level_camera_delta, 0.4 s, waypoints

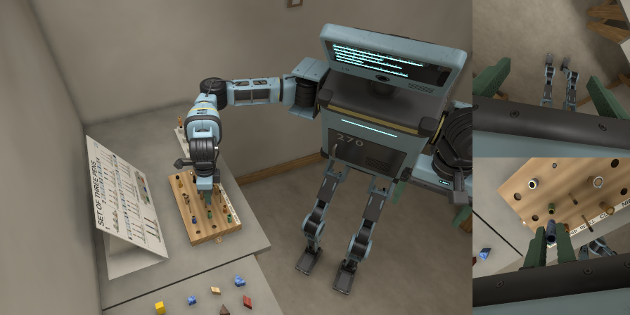R -112 844 716, 0 100 -1, -1 1 100, 15. L 395 576 444, 0 100 0, -85 0 53, 110. Base. Camera 988, -1 68 73, 100 2 0

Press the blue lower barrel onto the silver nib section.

R450481657501500500485 L500500500 B500500500
